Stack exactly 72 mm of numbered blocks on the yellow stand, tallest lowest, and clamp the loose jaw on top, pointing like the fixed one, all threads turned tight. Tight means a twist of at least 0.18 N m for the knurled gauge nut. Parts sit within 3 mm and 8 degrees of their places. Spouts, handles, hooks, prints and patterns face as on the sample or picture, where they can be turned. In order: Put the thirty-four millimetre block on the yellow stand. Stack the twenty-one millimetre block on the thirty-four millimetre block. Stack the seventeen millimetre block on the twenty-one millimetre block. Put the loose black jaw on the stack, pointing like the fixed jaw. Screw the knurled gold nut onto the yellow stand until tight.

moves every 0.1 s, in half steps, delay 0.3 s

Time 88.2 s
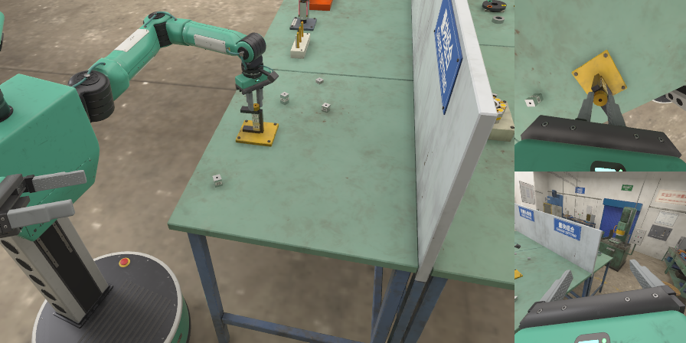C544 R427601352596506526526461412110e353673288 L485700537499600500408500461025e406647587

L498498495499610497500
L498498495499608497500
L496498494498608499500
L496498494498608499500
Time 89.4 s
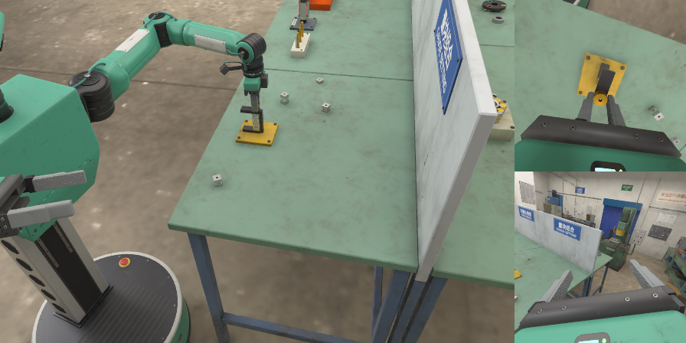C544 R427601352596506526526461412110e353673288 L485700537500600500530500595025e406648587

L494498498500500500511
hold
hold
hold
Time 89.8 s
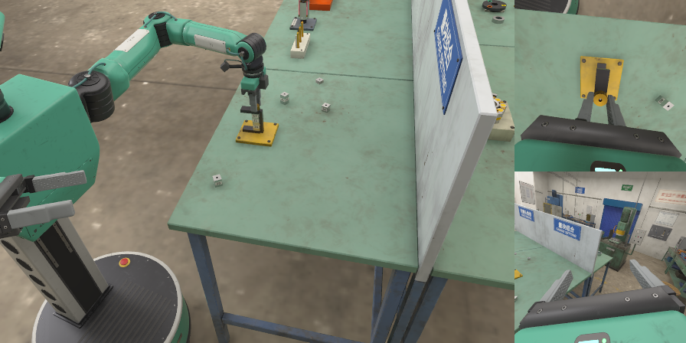C544 R427601352596506526526461412110e353673288 L485700537500600500535500594025e406648587

L498498499500492500500
L498498499498454499500
L498498499498414499500
L498496499500392500500e504506501
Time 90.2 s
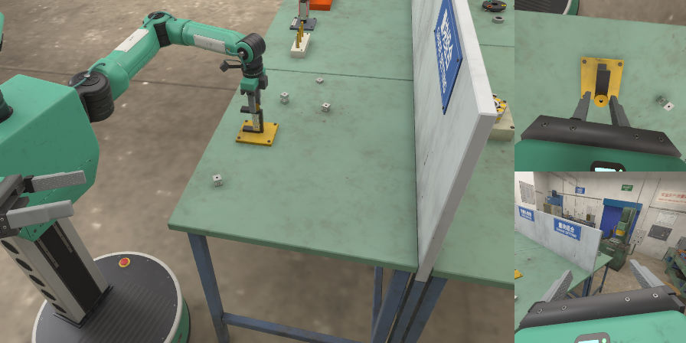C544 R427601352596506526526461412110e353673288 L485700537500600500535500594036e406648587

L498496499500390500500
L498496499500388500500
L496498500500388500500
L498496499500386500500
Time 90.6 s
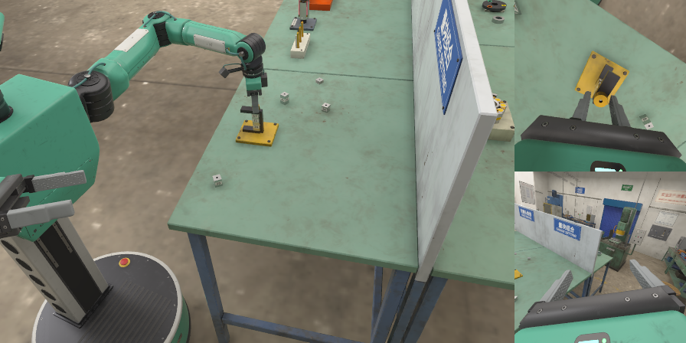C544 R427600352596506526526461412110e353673288 L485700537500600500475500597036e406648587

L498496499500388500500
L498498499498388499500
L496498499498388499500e502504501
L496498499500388500500
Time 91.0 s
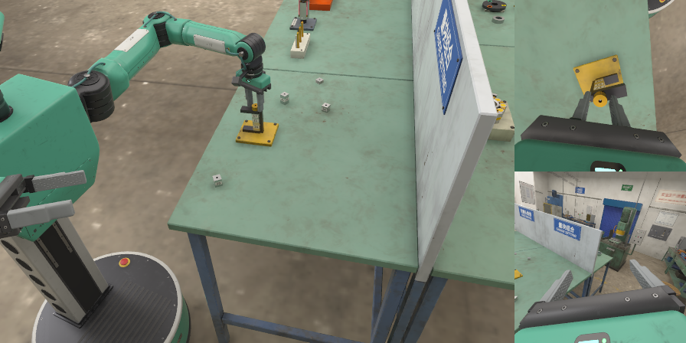C544 R427601352596506526526461412110e353673288 L485700537500600500419500558036e406648587

L498496499500390500500
L498498499500388500500
L498498499500388500500
L496498499500388500500e504504500
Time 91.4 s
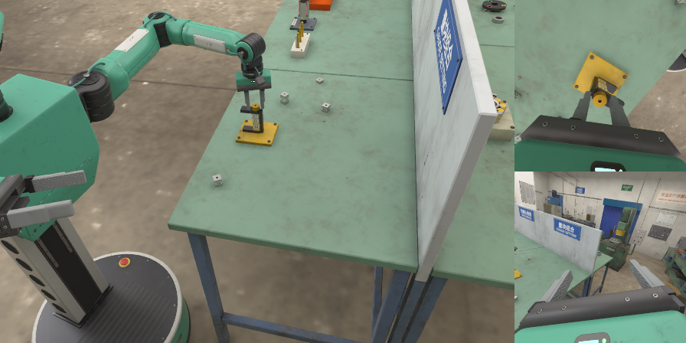C544 R427600352596506526526461412110e353673288 L485700537500600500404500472036e406648587

L496498499500388500500
L498496499500388500500
L498496499500388500500
L498498499500386500500
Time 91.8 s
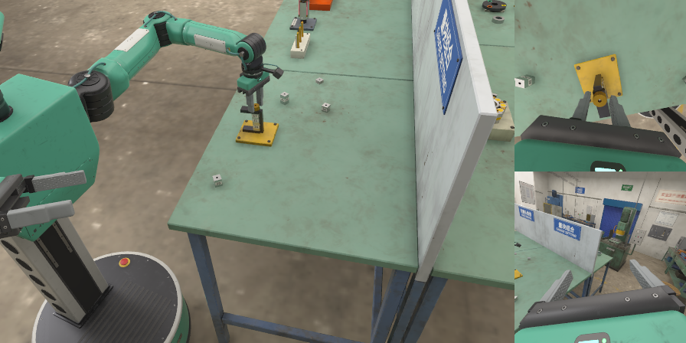C544 R427601352596506526526461412110e353673288 L485700537499600500454500411036e406648587

L498498499500388500500e502502501
L498498499500388500500
L496496499501390498500
L496498499500388500500
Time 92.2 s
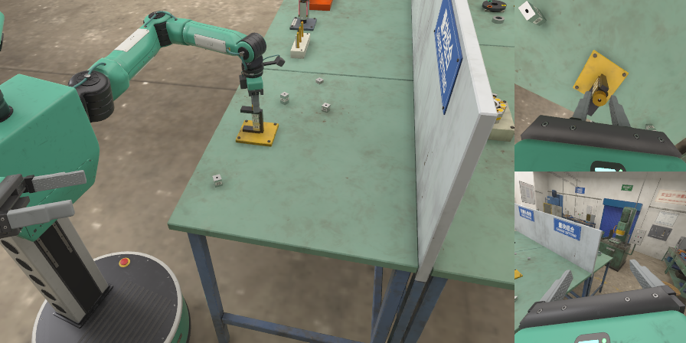C544 R427601352596506526526461412110e353673288 L485700537499600500523500403036e406647586

L497498501500388500500e504504500
L498498499500386500500
L498496499500392500500
L496498499500412500500
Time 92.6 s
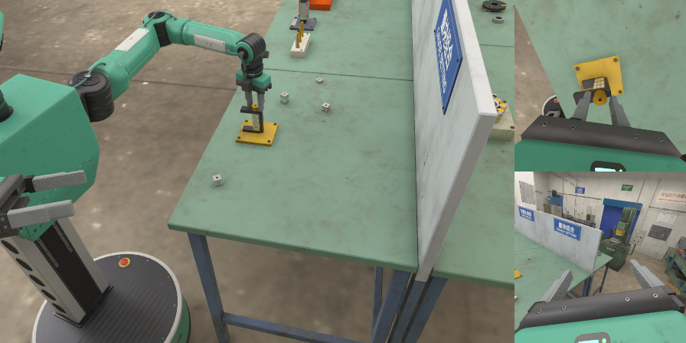C544 R427601352596506526526461412110e353673288 L485700537499600500590501457036e406647587

L498498499500438500500
L498498499500468500500
hold
hold
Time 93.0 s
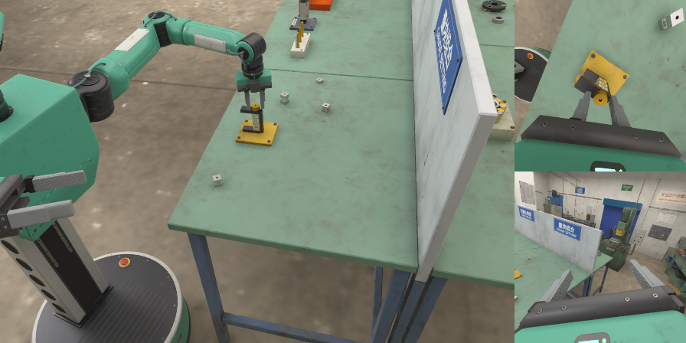C544 R427601352596506526526461412110e353673288 L485700537500600500597500524036e406647587

L496496499500500500464
hold
hold
hold
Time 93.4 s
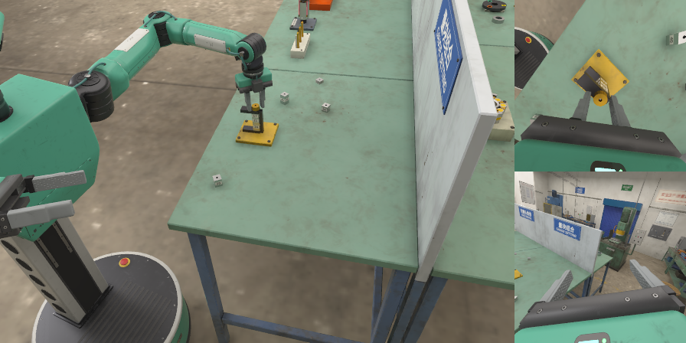C544 R427601352596506526526461412110e353673288 L485700537499600500594501533034e406647587

L496498499500508500500
L496498499500544500500
L496498499500586500500e504504500
L496498499500608500500
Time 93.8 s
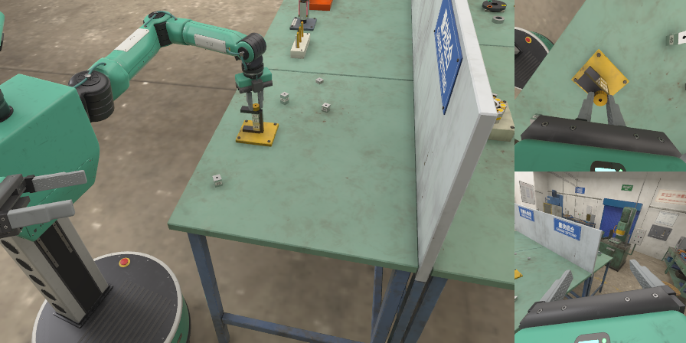C544 R427601352596506526526461412110e353673288 L485700537499600500594501533024e406647587

L496498499501612498500
L498498499501612498500
L498498499500612500500
L498498499500614500500e504504500
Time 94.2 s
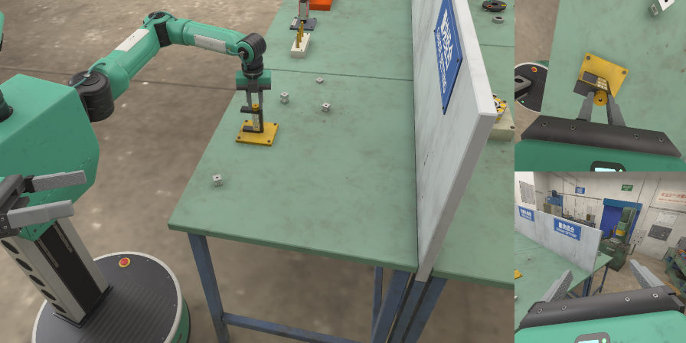C544 R427601352596506526526461412110e353673288 L485700537499600500599501484024e406648587

L498498499501612498500
L498498499501612498500
L499498497501612498500
L499498497501612498500e504506500
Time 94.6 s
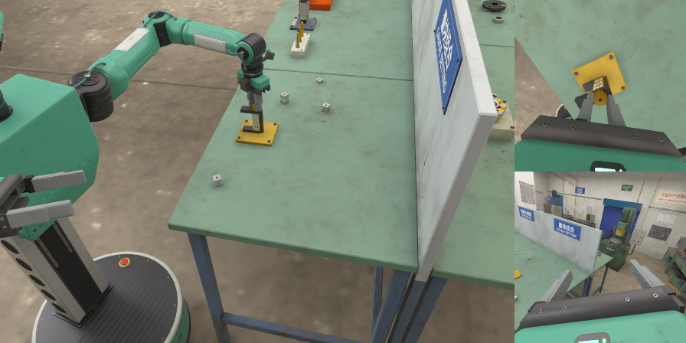C544 R427601352596506526526461412110e353673288 L485700537499600500549500413024e406648587

L499498497501612498500
L499498497501612498500
L499498497501612498500
L499498497501614498500
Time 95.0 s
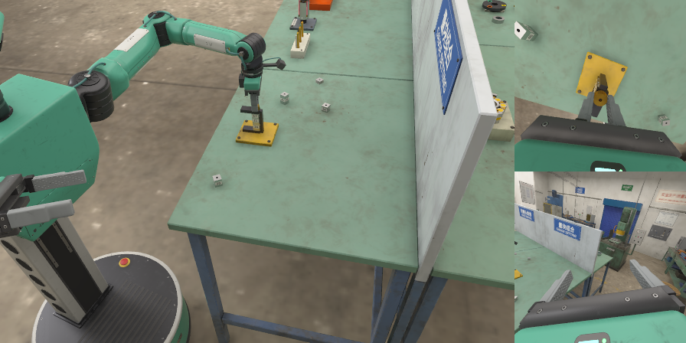C544 R427600352596506526526461412110e353673288 L485700537499600500481500402024e406648587

L500498496501612498500
L498498495501612498500
L498498495501612498500e504504500
L498498495501614498500
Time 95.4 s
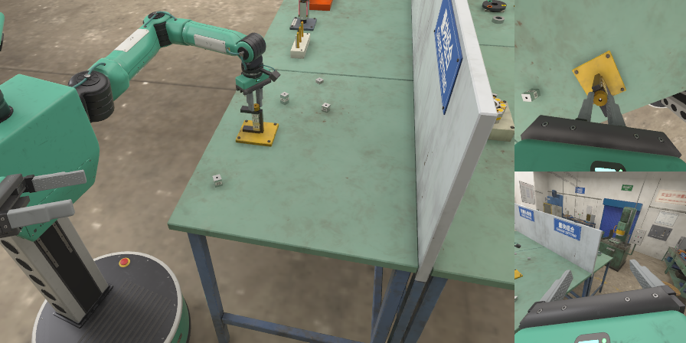C544 R427601352596506526526461412110e353673288 L485700537499600500416500446024e406647587

L498498495499612497500
L498498495498612499500
L498498495498612499500
L496498494500614500500e501506503
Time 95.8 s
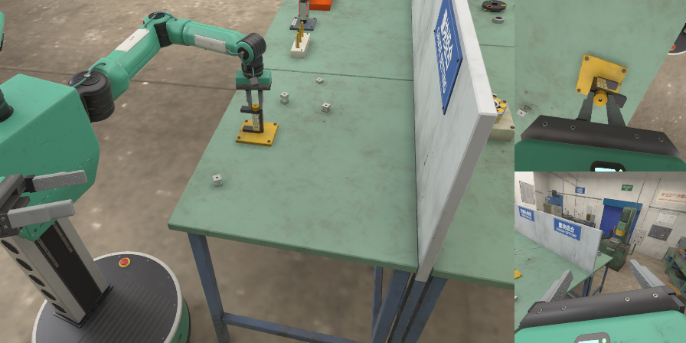C544 R427601352596506526526461412110e353673288 L485700537500600501405500532024e406648587

L495498496500614500500
L495498496500616500500
L497498497500610500500
L499498497500572500500
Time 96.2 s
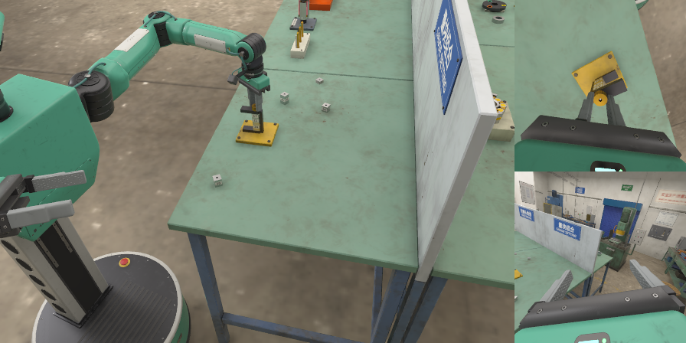C544 R427601352596506526526461412110e353673288 L485700537500600500447500585024e406648587

hold
hold
hold
L499498497498504499525
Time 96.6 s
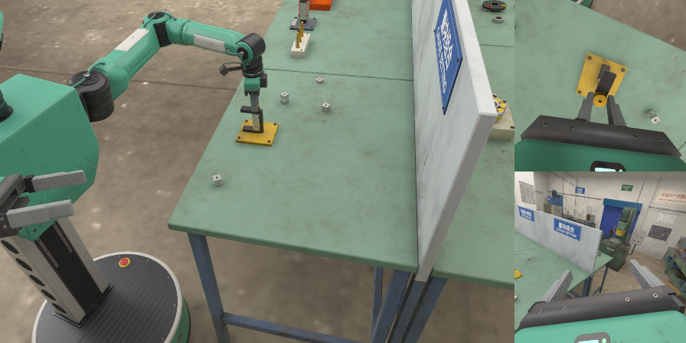C544 R427601352596506526526461412110e353673288 L485700537500600500514500599025e406648587

hold
hold
hold
L496488499
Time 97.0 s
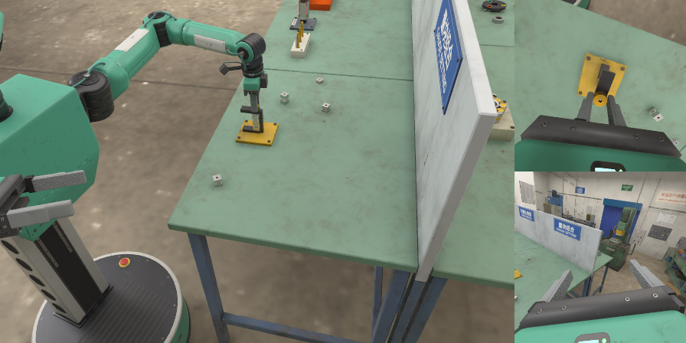C544 R427601352596506526526461412110e353673288 L485700537500600500515500599048e406648587

L496470500
L489446502
L474428505
L463424507e484508507
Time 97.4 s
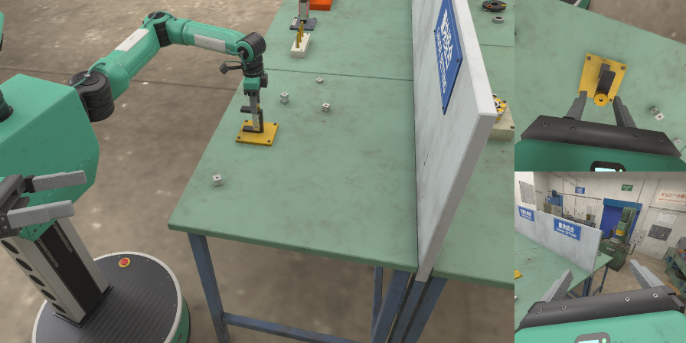C544 R427601352596506526526461412110e353673288 L485698537500600499516501599050e406648587

L457436511e478508507
L460452510
L469468507
L479482505502500501500
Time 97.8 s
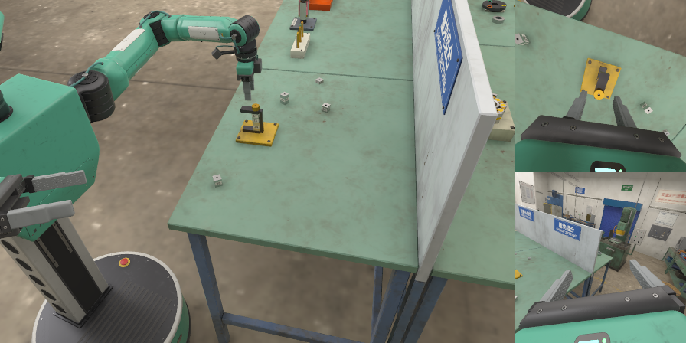C544 R427601352596506526526461412110e353673288 L479684538500600499516501599050e402648588

L487488501
L491492501
hold
hold
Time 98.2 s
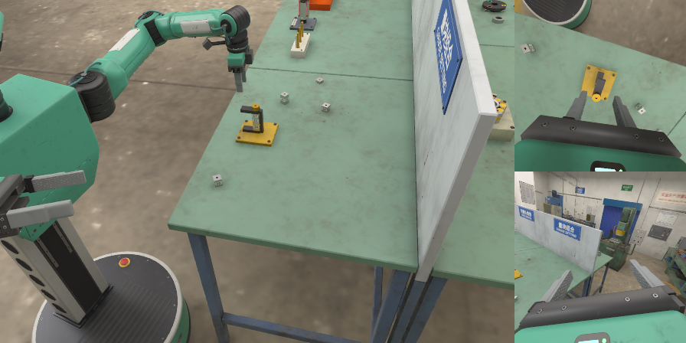C544 R427601352596506526526461412110e353673288 L474679540500600500516500599050e399648589

hold
hold
hold
hold
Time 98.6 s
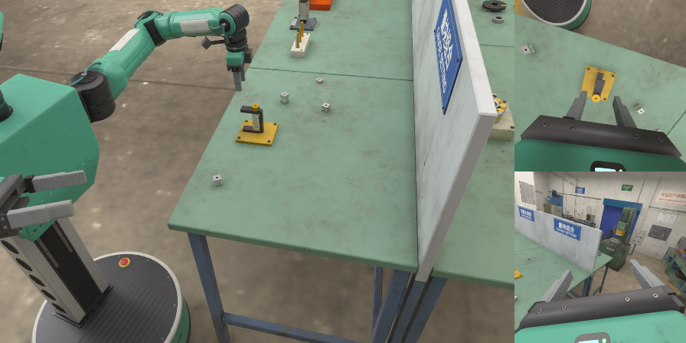C544 R427601352596506526526461412110e353673288 L474679540500600500516500599050e399648589

hold
hold
hold
hold
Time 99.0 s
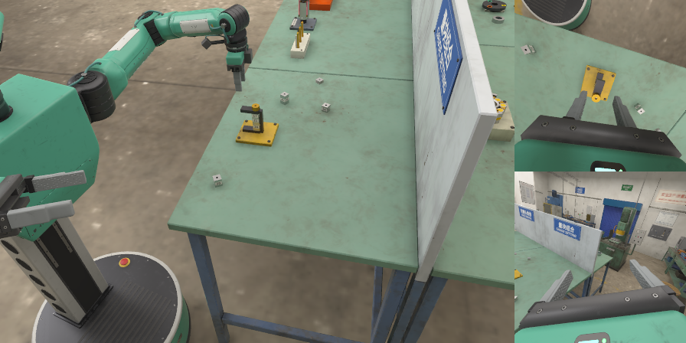C544 R427601352596506526526461412110e353673288 L474679540500600500516500599050e399648589

done
